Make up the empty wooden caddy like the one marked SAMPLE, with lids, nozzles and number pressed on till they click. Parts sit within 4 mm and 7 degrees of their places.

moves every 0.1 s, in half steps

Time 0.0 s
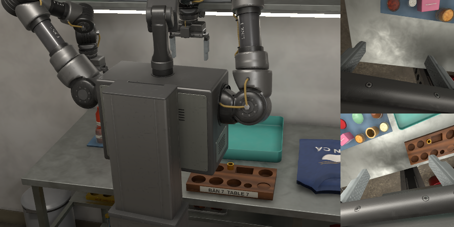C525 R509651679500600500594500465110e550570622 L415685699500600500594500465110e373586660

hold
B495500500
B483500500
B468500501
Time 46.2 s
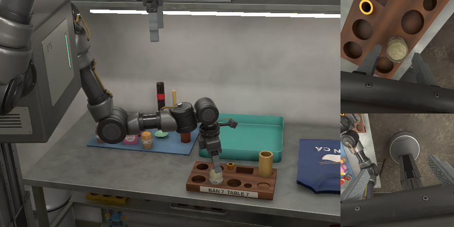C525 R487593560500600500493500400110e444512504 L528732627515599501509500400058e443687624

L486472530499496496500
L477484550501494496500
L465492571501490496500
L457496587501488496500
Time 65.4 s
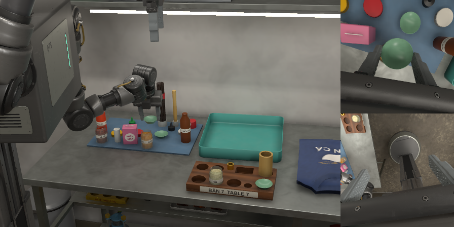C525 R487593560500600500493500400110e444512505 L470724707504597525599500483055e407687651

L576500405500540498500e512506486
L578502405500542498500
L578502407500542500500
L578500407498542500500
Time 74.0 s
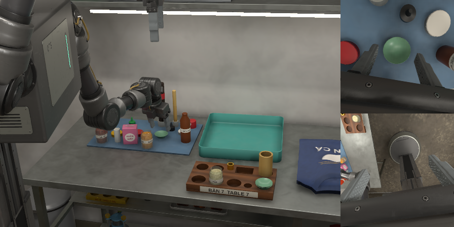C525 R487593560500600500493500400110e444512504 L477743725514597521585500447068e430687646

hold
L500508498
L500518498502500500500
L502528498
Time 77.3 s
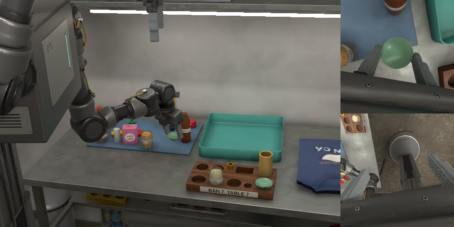C525 R487593560500600500493500400110e444513505 L493734689517596521574501433057e420691635

L556474395498524500500
L561474397498528498500
L563476400500530498500
L567476402500530500500
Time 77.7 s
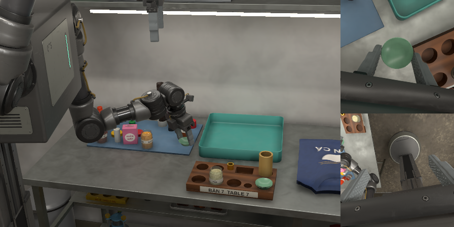C525 R487593560500600500493500400110e444513505 L504730668521596516560500420057e420691635

L572478403500532500500
L576482405498532500500
L578488408498532500500
L585492412500530500500
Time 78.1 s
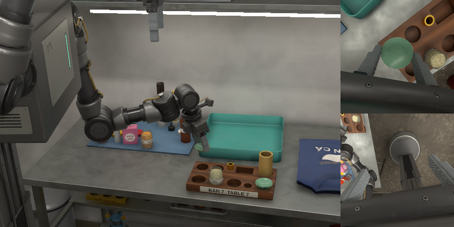C525 R487593560500600500493500400110e444512505 L519726650523597511542501409057e430690635

L587498415500530500500
L592504419500528498500
L593510425500526498500
L595516430500522500500
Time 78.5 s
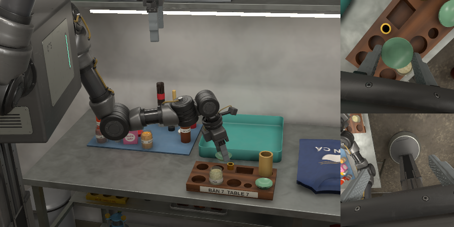C525 R487593560500600500493500400110e444512505 L537728634525596507524501403057e444686629

L598522434498522500500
L597526440498520500500
L595528443500516498500
L584524452500514498500
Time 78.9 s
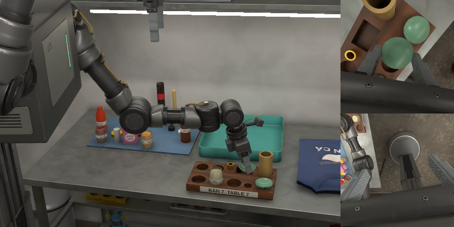C525 R487593560500600500493500400110e444512505 L556733622526597504512501401057e462678623

L573524460500512498500
L556520470500508500500
L542516480500506500500
L523508491
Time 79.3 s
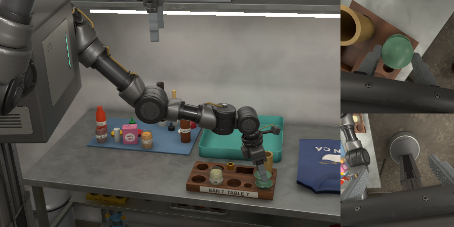C525 R487593560500600500493500400110e444512505 L567737616526597502506501400057e476668619

hold
hold
hold
L500500500
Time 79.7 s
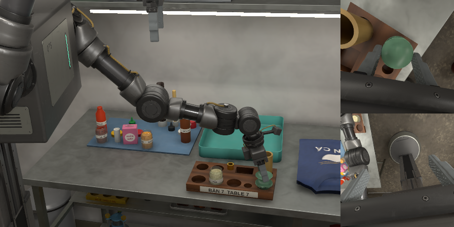C525 R487593560500600500493500400110e444512505 L567737616526597502506500400057e477666619

L500502500
L502510500500500498500
L500518500
L500520500500500498500
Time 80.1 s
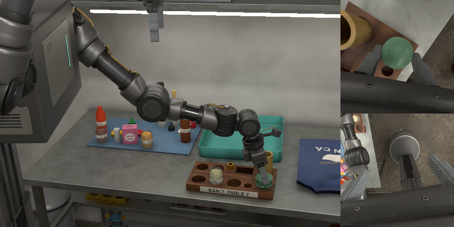C525 R487593560500600500493500400110e444513504 L567739616527596502506500400057e478666619

L500518500
L502514500
L500512500
L500508500
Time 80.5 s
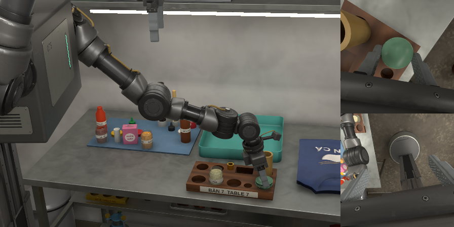C525 R487593560500600500493500400110e444512504 L568742616527596502506500400057e479665619

L498506500
hold
hold
L500500500
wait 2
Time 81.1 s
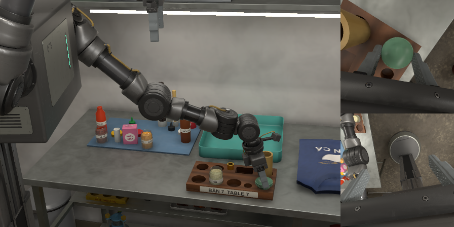C525 R487593560500600500493500400110e444512505 L568743616527596502506500400057e479665619

L500500500500500500511
hold
hold
hold
L500490500
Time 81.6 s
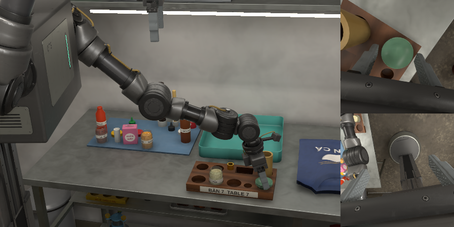C525 R487593560500600500493500400110e444512505 L568743616527596502506500400068e479665619

L498476500
L491466505
L476464515500502500500
L458464530500502502497
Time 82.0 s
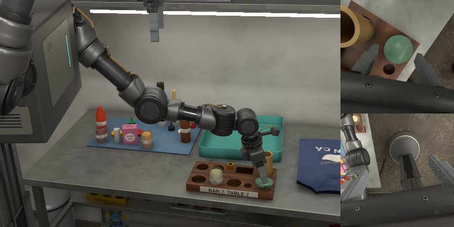C525 R487593560500600500493500400110e444513504 L566737617527596501505500400068e474669620

L440464545500504502500
L425464559500504502500
L414466566499504504497
L409470573499504504500
